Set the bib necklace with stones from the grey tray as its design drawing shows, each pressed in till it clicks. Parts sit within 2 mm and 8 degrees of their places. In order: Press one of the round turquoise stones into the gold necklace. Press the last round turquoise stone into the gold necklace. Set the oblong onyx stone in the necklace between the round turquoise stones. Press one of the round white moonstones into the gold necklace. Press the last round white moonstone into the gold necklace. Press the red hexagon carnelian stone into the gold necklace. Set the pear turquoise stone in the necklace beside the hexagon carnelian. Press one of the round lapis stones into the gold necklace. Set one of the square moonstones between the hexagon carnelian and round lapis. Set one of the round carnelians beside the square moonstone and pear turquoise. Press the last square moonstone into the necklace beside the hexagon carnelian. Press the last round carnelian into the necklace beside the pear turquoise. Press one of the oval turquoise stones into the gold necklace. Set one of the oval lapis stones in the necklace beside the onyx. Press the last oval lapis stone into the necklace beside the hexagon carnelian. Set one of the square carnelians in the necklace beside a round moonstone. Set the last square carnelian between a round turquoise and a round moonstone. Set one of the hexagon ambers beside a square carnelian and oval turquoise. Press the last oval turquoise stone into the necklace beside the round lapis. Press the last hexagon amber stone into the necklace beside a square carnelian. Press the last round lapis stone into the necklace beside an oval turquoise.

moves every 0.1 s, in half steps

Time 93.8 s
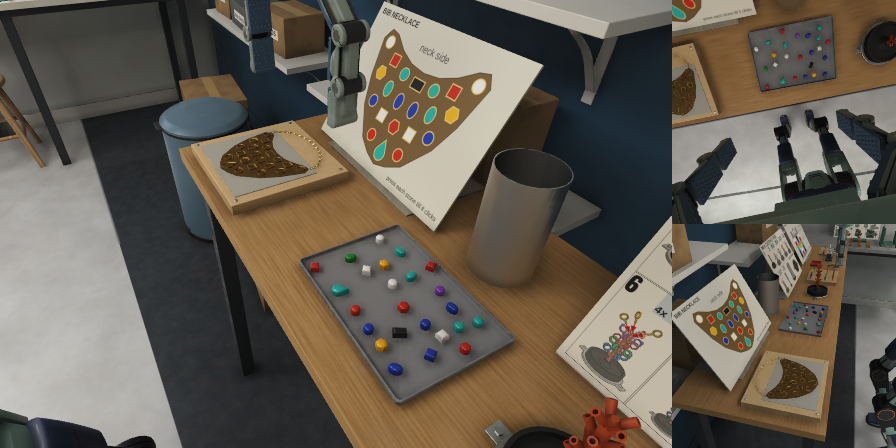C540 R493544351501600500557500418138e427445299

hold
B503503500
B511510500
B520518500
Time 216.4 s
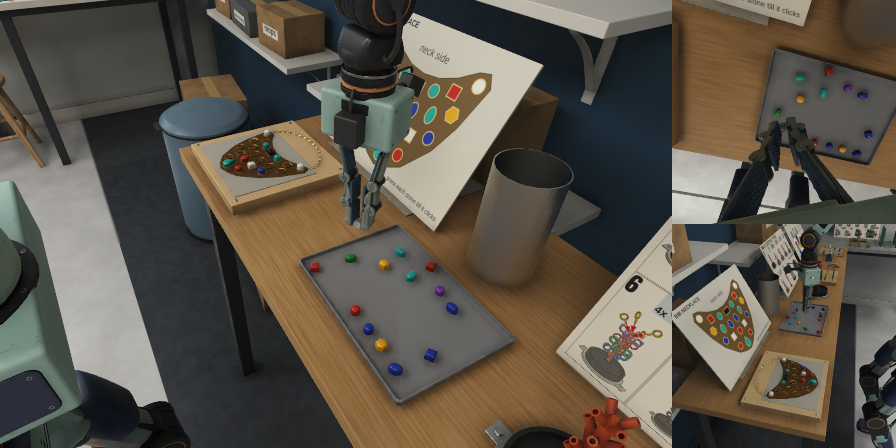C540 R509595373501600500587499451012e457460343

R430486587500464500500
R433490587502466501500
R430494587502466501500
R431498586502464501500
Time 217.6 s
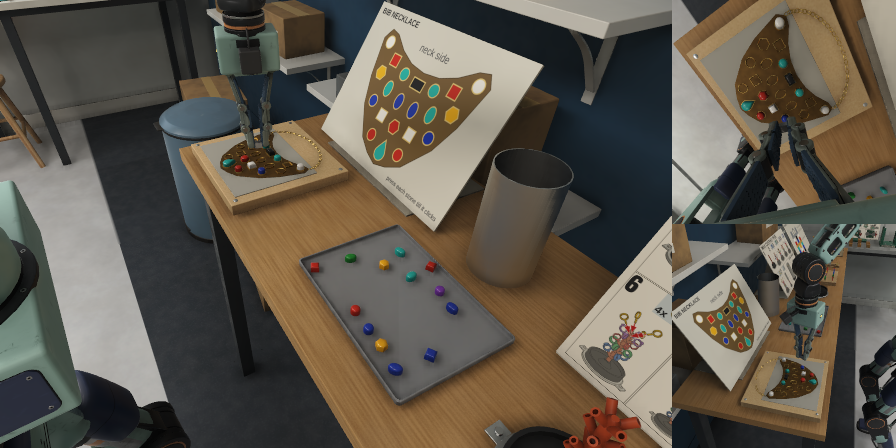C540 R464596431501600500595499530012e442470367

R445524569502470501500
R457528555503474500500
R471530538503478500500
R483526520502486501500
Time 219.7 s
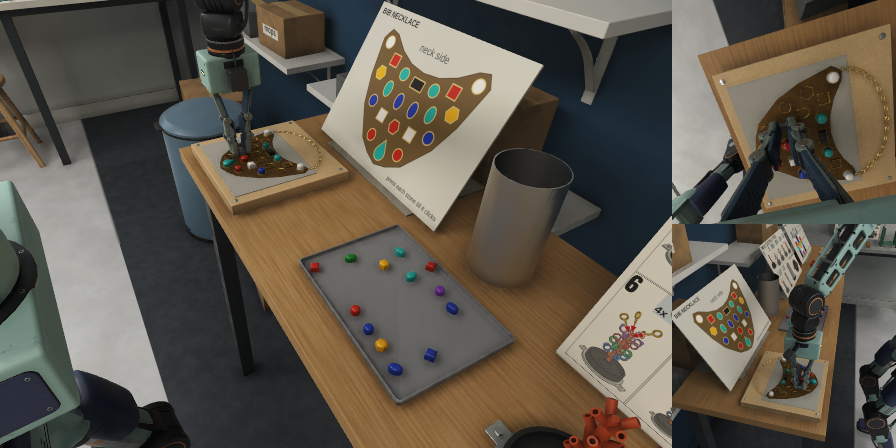C540 R454610444501600502586498552012e441482378

R500526500
R500528500
hold
hold
R500516500
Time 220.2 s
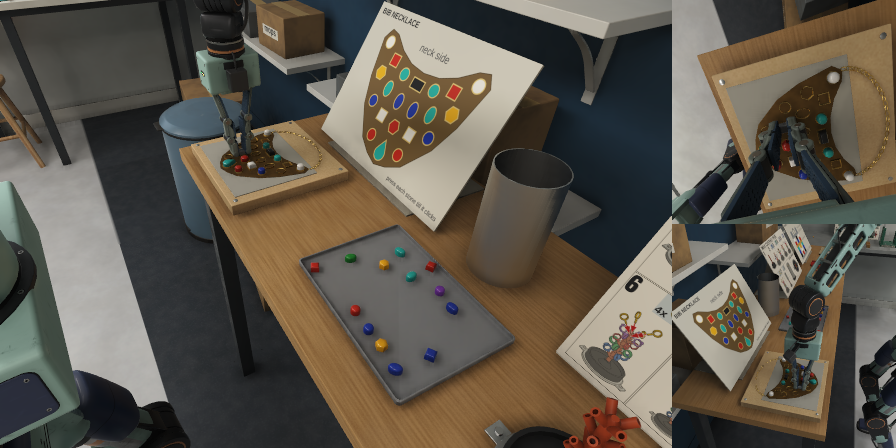C540 R454610445501600502586498552012e441483379

R500506500
R500500500
R500496500
R500494500
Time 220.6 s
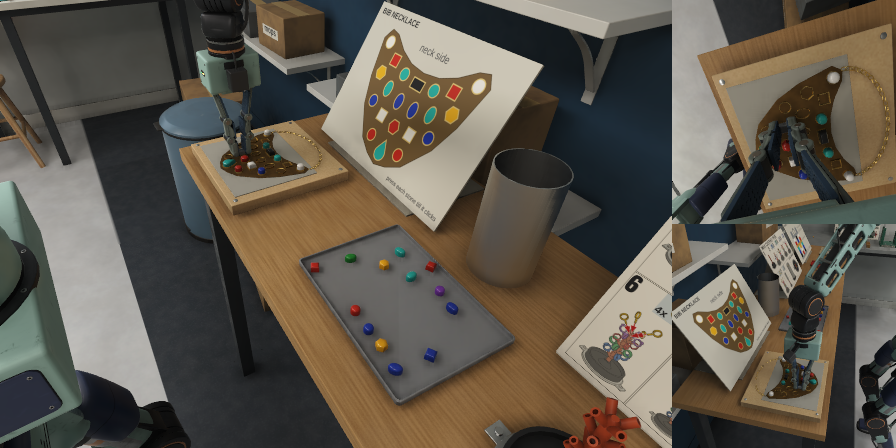C540 R454610445501600501586499552012e441482378

hold
hold
R500496500500500500510
R500498500500500500505
hold
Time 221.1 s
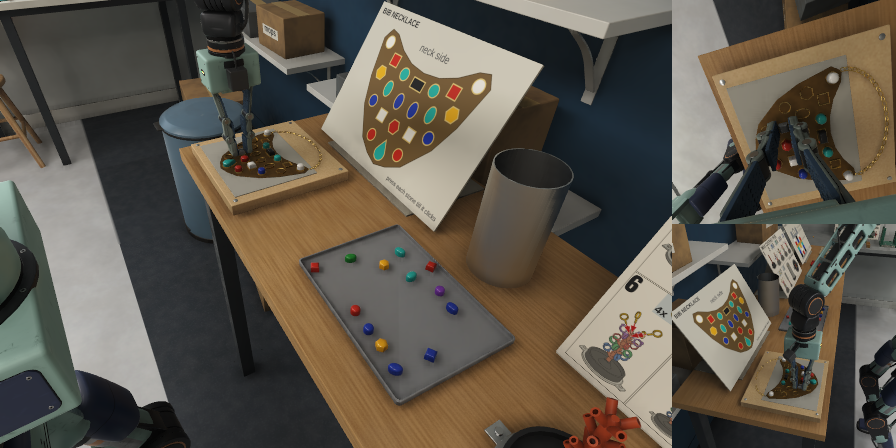C540 R454609445501600502586498552017e441482378

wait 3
R500500500
R500496500
R500488500
R501480498500500500503
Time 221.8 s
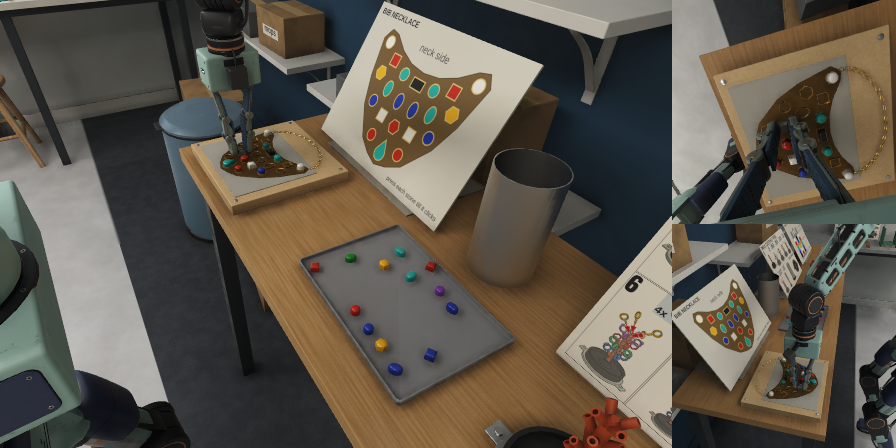C540 R454608445501600501586499552017e441481378

R506476489500502500500
R512472476500506500500
R525470458500512500500
R535474443500518500500
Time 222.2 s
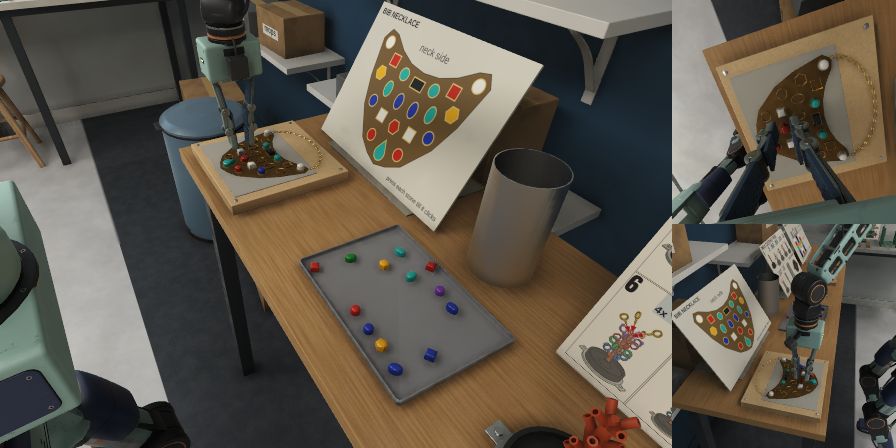C540 R457602439501600502588498547020e441475373

R542478431499526502500
R544478422499532502500
R547480422498534499500
R545482421498536499500
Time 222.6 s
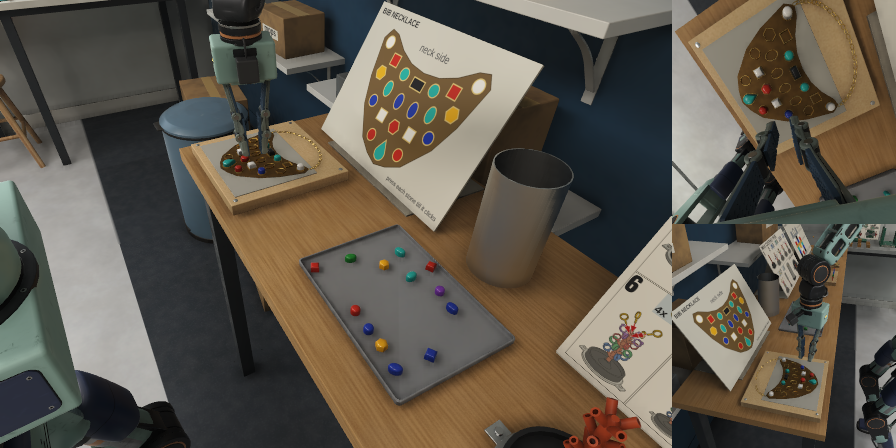C540 R466598423501600502596498527020e443466363

R547484422497538500500
R548486420499538502500
R547490422499538502500
R547494419497538500500
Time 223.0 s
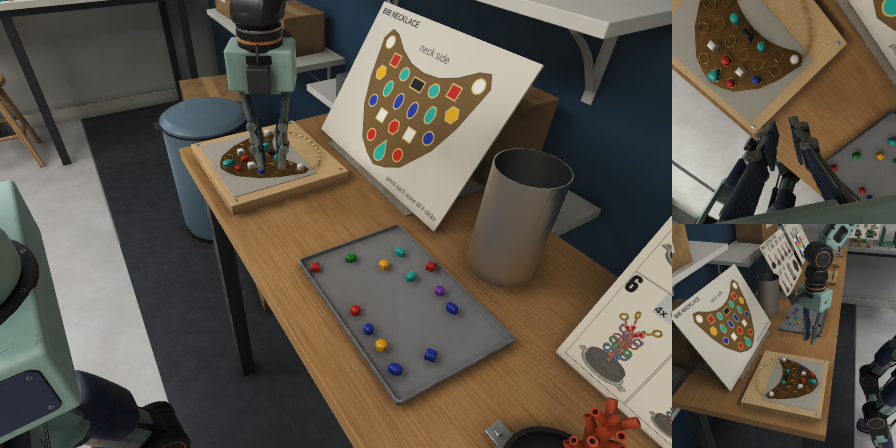C540 R476595406501600501600499499020e445460353

R548496418498538499500e502482470
R548500420500536500500e505486473
R547504422500536500500
R547508422497538500500
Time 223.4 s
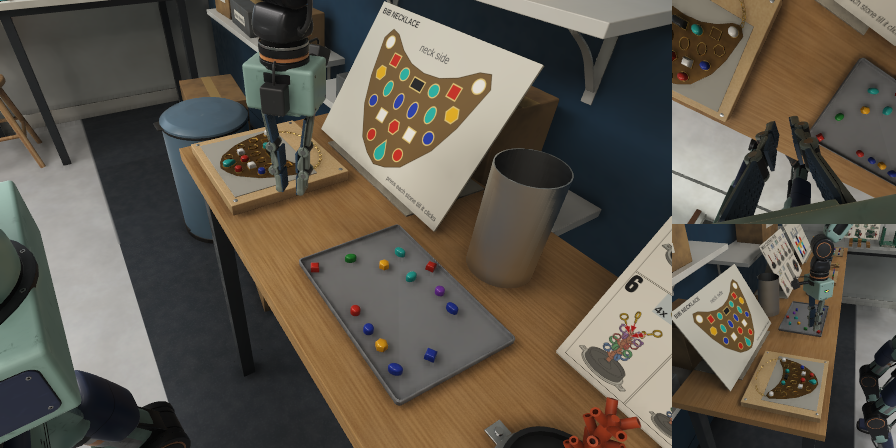C540 R487595388501600501596499470020e447457347

R545510421497538500500
R547512422500536500500
R547516422500536500500
R547520422498538499500
